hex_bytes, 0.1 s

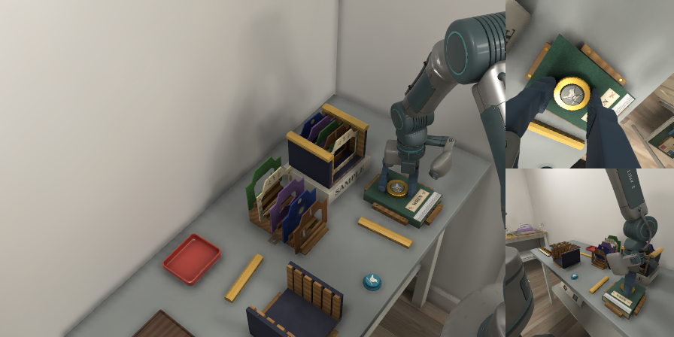R 317 1118 980, 8 100 -4, 95 -9 -30, 56. Base. Camera 1159, -5 72 69, 100 8 0

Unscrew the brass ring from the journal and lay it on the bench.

81A8048008018107327C3800800800
